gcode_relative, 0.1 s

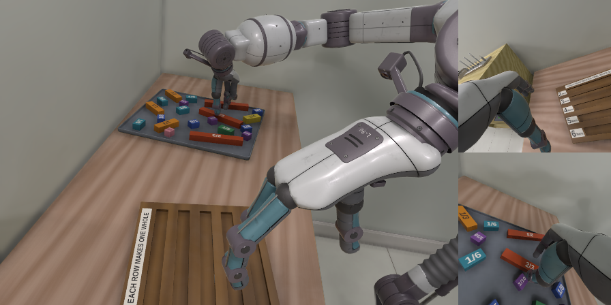R 599 -598 55, 0 0 -100, -62 -78 0, 19, tips 21 30 154, 23 86 155, 8 54 93. L 650 233 262, 0 0 -100, -98 -18 0, 119, tips 22 14 152, 30 -130 154, 6 -130 154. Base. Camera 799 489 543, -19 -84 -51, -98 15 13

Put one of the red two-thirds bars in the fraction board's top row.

T1 G91 G1 X-0.7 Y-0.8 Z-3.9 A0.0 B0.0 C0.0 S19.8
